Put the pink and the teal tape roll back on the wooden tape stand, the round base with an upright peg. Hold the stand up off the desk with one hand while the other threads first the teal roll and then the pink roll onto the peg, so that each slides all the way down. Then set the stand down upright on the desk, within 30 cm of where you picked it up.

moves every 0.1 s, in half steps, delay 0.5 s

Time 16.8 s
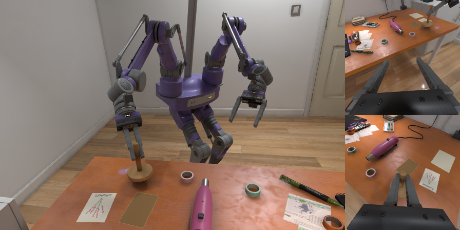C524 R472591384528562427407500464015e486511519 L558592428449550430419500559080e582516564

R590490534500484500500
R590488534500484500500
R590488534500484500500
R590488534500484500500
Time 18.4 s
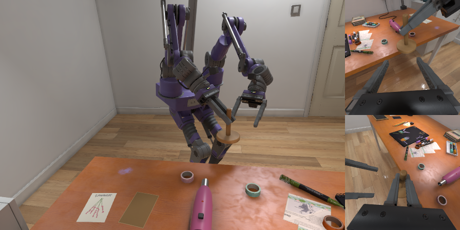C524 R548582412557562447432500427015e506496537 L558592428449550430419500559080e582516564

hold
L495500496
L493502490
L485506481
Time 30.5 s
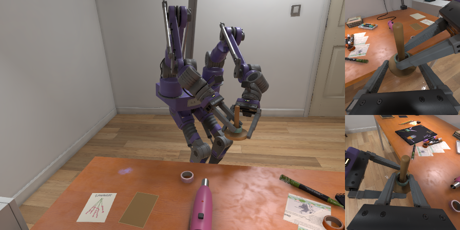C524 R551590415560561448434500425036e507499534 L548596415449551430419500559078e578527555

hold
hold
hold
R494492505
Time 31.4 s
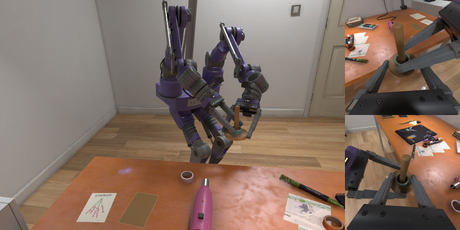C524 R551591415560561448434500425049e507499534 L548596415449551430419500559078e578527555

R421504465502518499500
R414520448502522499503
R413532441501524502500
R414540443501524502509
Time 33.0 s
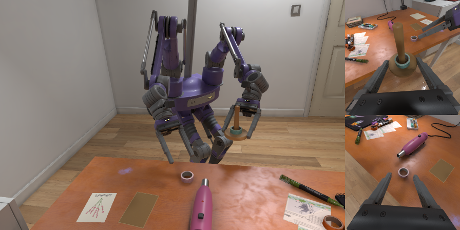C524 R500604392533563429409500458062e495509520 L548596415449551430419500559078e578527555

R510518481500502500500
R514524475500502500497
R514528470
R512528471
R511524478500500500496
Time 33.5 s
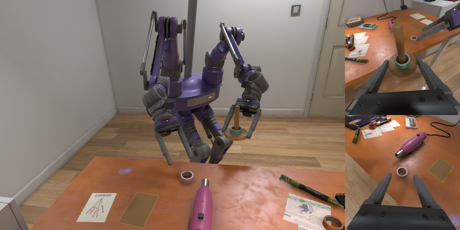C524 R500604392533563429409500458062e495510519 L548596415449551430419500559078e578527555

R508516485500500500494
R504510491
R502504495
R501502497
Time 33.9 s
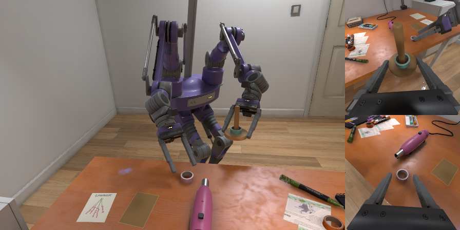C524 R503610386532563429409500459059e496516514 L548596415449551430419500559078e578527555

hold
hold
R500500500500500500479
hold
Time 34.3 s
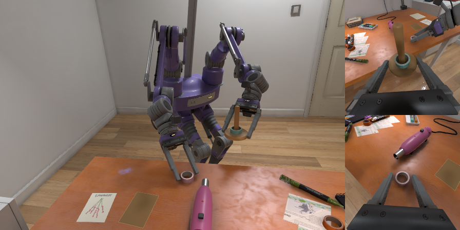C524 R504613383532563429409500459053e496519512 L548596415449551430419500559078e578527555

hold
hold
hold
hold
R500500500500500500492
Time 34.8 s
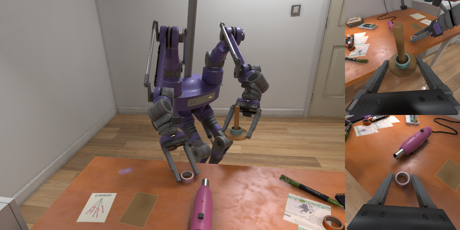C524 R505613383532563429409500459049e496519512 L548596415449551430419500559078e578527555

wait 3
R500490500
R501478502
R509460509500498500500
R522444516498494501500
R535430524498490501500
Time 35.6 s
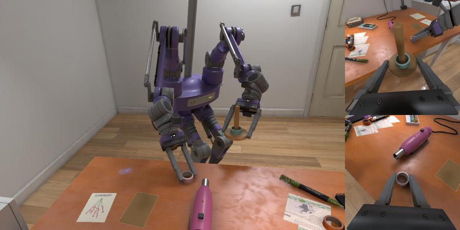C524 R505613383532563429409500459036e496519512 L548596415449551430419500559078e578527555

R548424531499486498500
R557422540499484498500
R563422544500482500500
R564420545500480500500
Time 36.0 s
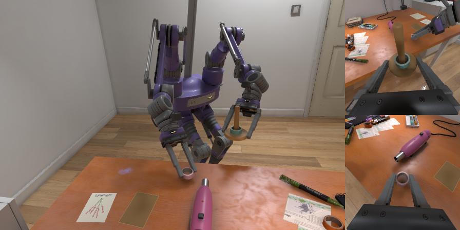C524 R506607384533563429409500458036e497514515 L548596415449551430419500559078e578527555

R563422544499480498500
R563422544499482498500
R564424545502482499500
R568434548502482499500
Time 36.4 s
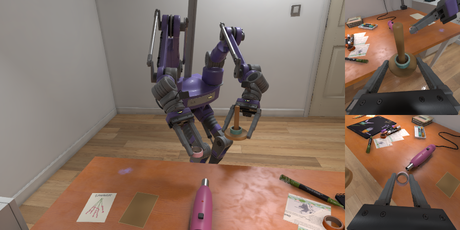C524 R515593390539562432413500450036e499506523 L548596415449551430419500559078e578527555

R571448549499482498500
R567466546499482498500
R561482543499484498500
R544494533500490500500
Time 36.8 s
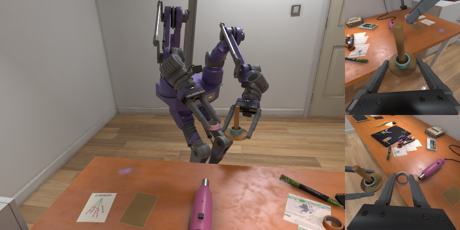C524 R531573401549563439422500437036e503496537 L548596415449551430419500559078e578527555

R530500523500494500500
R514500510
hold
hold
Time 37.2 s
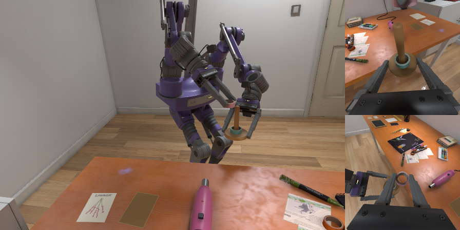C524 R544564410556562445430500428036e505493543 L548596415449551430419500559078e578527555

R500504500
R500510500
R500520500
R499530498
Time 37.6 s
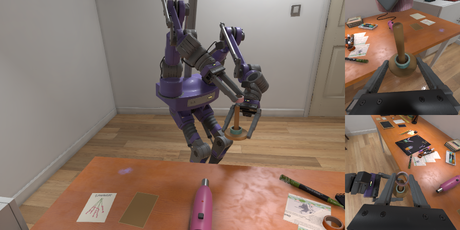C524 R551563415559562448434500425036e506492546 L548596415449551430419500559078e578527555

R500542500503498501500
R500554500
R500564500
R500568500
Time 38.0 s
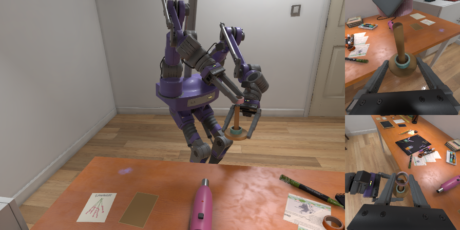C524 R551564415559562448434500425036e506492545 L548596415449551430419500559078e578527555

R500560500
R500546500
R498530501
R498516501
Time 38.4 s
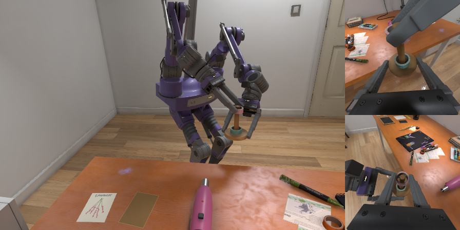C524 R551575415559563449435501424036e506494542 L548596415449551430419500559078e578527555

hold
hold
hold
R500500500500500500513
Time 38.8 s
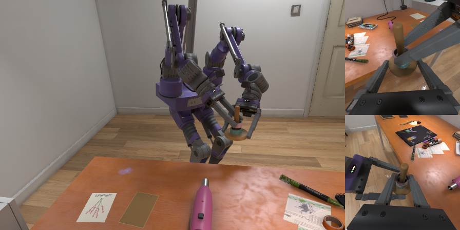C524 R551586415559563449435501424036e507497536 L548596415449551430419500559078e578527555

hold
hold
hold
hold
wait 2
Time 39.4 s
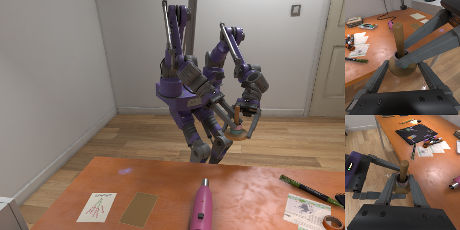C524 R551588415559563450435501424036e507498535 L548596415449551430419500559078e578527555

hold
R502494499
R503486496
R503478496497502499500
R504474498
R505476497
R504482495
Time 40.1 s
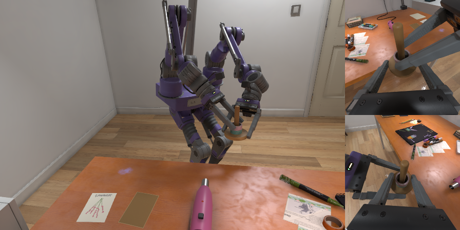C524 R551587415559563450435501424049e507498535 L548596415449551430419500559078e578527555

hold
R500498500
R500500500500500500460
R500500500500500500460
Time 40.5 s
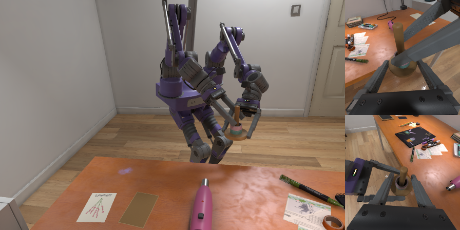C524 R552582414559562448434500425049e507496537 L548596415449551430419500559078e578527555

R500500500500500500460
R500500500500500500464
hold
hold
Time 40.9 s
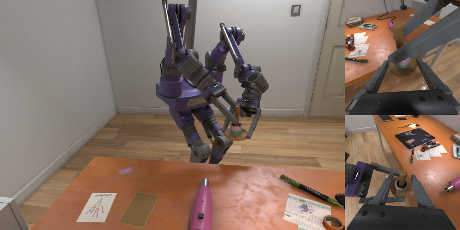C524 R552581414559562448434500425049e507496538 L548596415449551430419500559078e578527555

hold
hold
hold
hold
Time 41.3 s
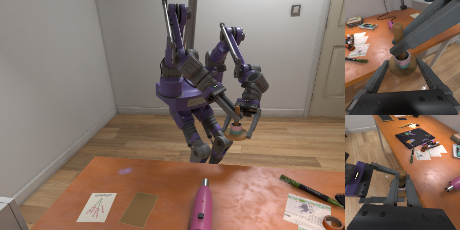C524 R552581414559562448434500425015e507496538 L548596415449551430419500559078e578527555

L500500500500500500510
hold
hold
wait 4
L502498504
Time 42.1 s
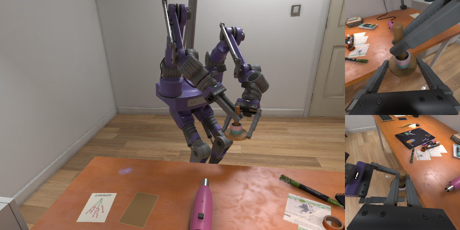C524 R552581414559562448434500425015e507496538 L548596415449551431419500559080e578527555

L504496507
L509490513
R498500501 L515484519
R492500497500502500500 L521476527
R480500492500504500500 L526466536
R460502485500506500500 L529454543
R441504477500510500500 L532444544
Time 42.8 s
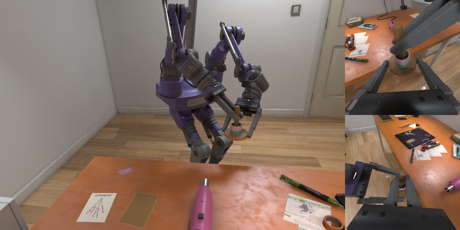C524 R552581414559562448434500425015e507496538 L549595416449551430419500559080e578526556

R424508472500514500500 L530440541
R413508467500516500500 L525446534
R407508465500516500500 L517460525
R406510463500516500500 L510474515
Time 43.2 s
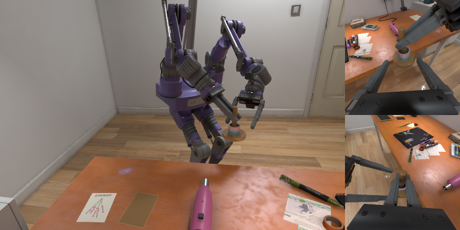C524 R549581413558562447433500426015e506496537 L554589422449551430419500559080e580520560

R406510463498516501500 L505488506
R407508465498516501500
R407508465500516500500
R407508465500516500500
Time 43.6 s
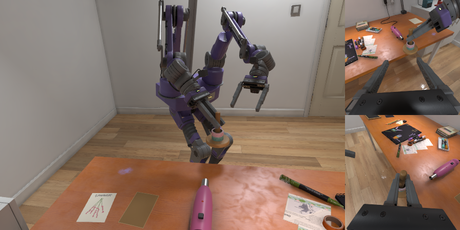C524 R529583405551562441424500435015e502498534 L560576431449551430419500559080e582508571

R406508466500518500500
R406508466500518500500
R407508465501516502500
R407510465501516502500
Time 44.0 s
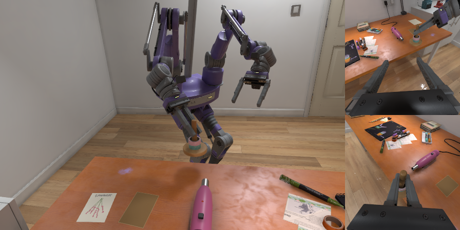C524 R511585399545562436418500443015e498500530 L561574432449551431419500559080e582507572

R407510465500516500500
R411510467498516501500
R424518472498514501500
R442528479500512500500
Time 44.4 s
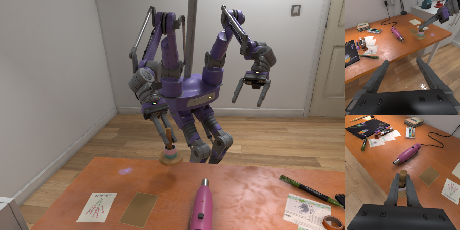C524 R491587391537562431412500453015e493504525 L561575432449551430419500559080e582507572

R461534486
R480536492500504500500
R492530497
R498522501
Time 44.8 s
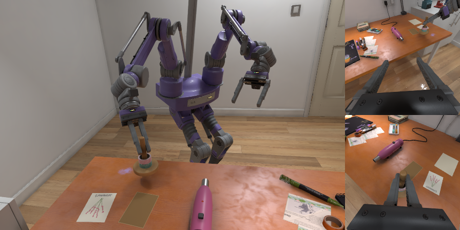C524 R471589384528562427407500464015e486510520 L561575432449551430419500559080e582507572

R501514502
hold
R502502499
hold
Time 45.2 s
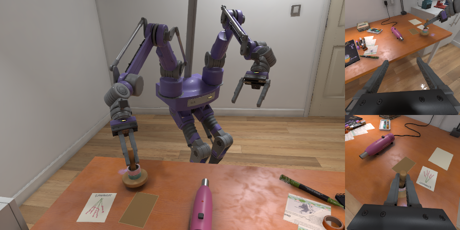C524 R464597381525562426405500468015e482516515 L561575432449551431419500559080e582507572

hold
R500500500500500500515
hold
hold
R500500500
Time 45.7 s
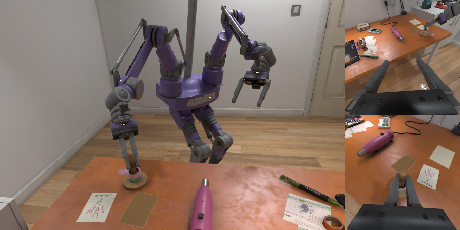C524 R464599381525562426405500468015e482517514 L561574432449551430419500559080e582507572

hold
hold
R497496506
R495488516
R489476531
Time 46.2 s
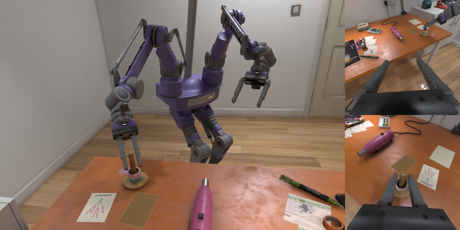C524 R464599381525562426405500468030e482517514 L561575432449551430419500559080e582507572

R485464544500500500517
R481452555
R480442558500500500540
R482438552
R486444543500498500523
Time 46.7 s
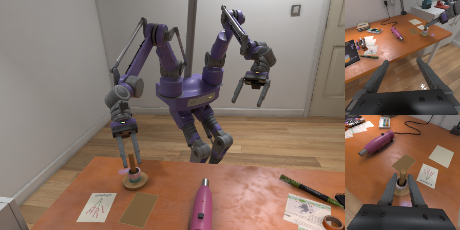C524 R463597385525562426405500468030e482514517 L561575432449551431419500559080e582507572

R489458531
R494474519
R497486508
hold
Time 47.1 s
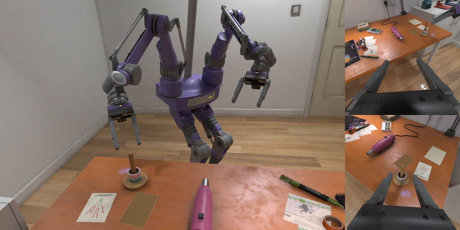C524 R459587395525562426405500469064e483506524 L561575432449551430419500559080e582507572

hold
hold
hold
hold
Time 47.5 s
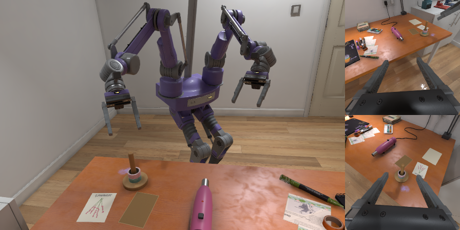C524 R457578401525562426405500468080e485500532 L561575432449551430419500559080e582507572

hold
hold
hold
hold
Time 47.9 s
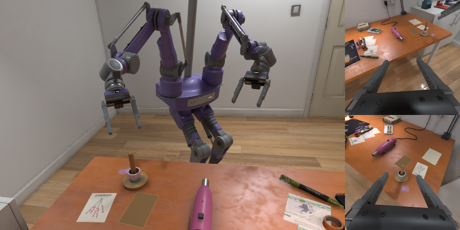C524 R457578401525562426405500468080e485500532 L561575432449551430419500559080e582507572

hold
hold
hold
hold
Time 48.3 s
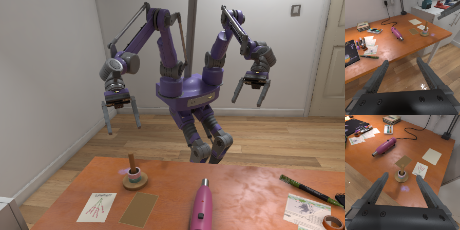C524 R457578401525562426405500468080e485500532 L561575432449551430419500559080e582507572

done
